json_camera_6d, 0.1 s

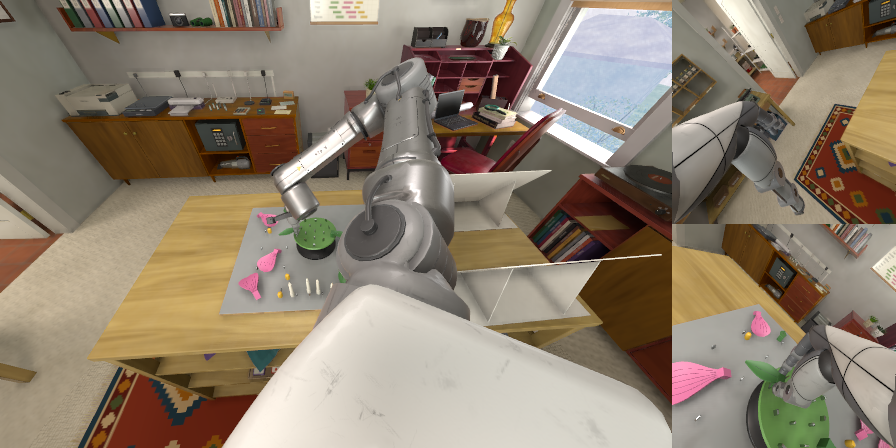R -142 14 790, -1 69 73, -33 -69 65, 3, tips 16 36 134, 18 63 136, 7 48 67, -11 46 60. L -564 169 132, 0 71 71, 90 31 -30, 104, tips 9 10 133, 25 -112 135, 6 -113 135, -11 -113 131. Base. Head -65 45. Camera 697, 0 -70 -71
{"right": {"position": [-0.142, 0.014, 0.790], "rotation": [-0.945, 0.231, -0.234, -0.328, -0.690, 0.645], "gripper": 0.003, "thumb": [0.016, 0.036, 0.134], "index": [0.018, 0.063, 0.136], "middle": [0.007, 0.048, 0.067], "ring": [-0.011, 0.046, 0.060]}, "left": {"position": [-0.564, 0.169, 0.132], "rotation": [0.429, -0.640, 0.638, 0.903, 0.305, -0.302], "gripper": 0.104, "thumb": [0.009, 0.010, 0.133], "index": [0.025, -0.112, 0.135], "middle": [0.006, -0.113, 0.135], "ring": [-0.011, -0.113, 0.131]}, "base": [0.000, 0.000, 0.000], "head": [-1.127, 0.788]}

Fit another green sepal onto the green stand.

{"right": {"position": [-0.142, 0.016, 0.794], "rotation": [-0.945, 0.230, -0.233, -0.327, -0.690, 0.646], "gripper": 0.000, "thumb": [0.021, 0.066, 0.121], "index": [0.023, 0.034, 0.122], "middle": [0.007, 0.048, 0.067], "ring": [-0.011, 0.046, 0.060]}, "left": {"position": [-0.564, 0.169, 0.132], "rotation": [0.429, -0.640, 0.637, 0.903, 0.306, -0.301], "gripper": 0.104, "thumb": [0.009, 0.010, 0.133], "index": [0.025, -0.112, 0.135], "middle": [0.006, -0.113, 0.135], "ring": [-0.011, -0.113, 0.131]}, "base": [0.000, 0.000, 0.000], "head": [-1.125, 0.788]}
